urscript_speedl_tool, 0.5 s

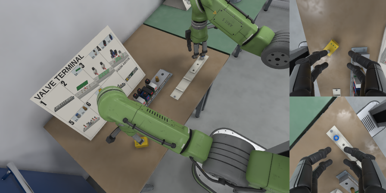R 132 615 560, 0 100 0, 21 0 -98, 31, tips 19 -23 147, 18 23 146, -18 23 147, -18 -23 146. L -149 614 188, 1 100 0, -74 0 67, 52, tips 19 34 147, 18 -34 146, -18 -34 147, -18 34 147. Base. Camera 699, -16 86 48, 98 18 0

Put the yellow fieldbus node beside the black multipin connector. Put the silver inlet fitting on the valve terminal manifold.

speedl(in_tool([0.040, -0.018, 0.003, -0.01, -0.02, 0.55]), a=5) # right
rq_move(193) # right
set_thumb([0.000, 0.000, 0.000]) # right
set_index([0.000, 0.000, 0.000]) # right
set_middle([0.000, 0.000, 0.000]) # right
set_ring([0.000, 0.000, 0.000]) # right
speedl(in_tool([0.019, -0.045, 0.006, 0.00, -0.01, 1.14]), a=5) # left
rq_move(150) # left
set_thumb([0.000, 0.000, 0.000]) # left
set_index([0.000, 0.000, 0.000]) # left
set_middle([0.000, 0.000, 0.000]) # left
set_ring([0.000, 0.000, 0.000]) # left
set_base([0.000, 0.000, 0.000])
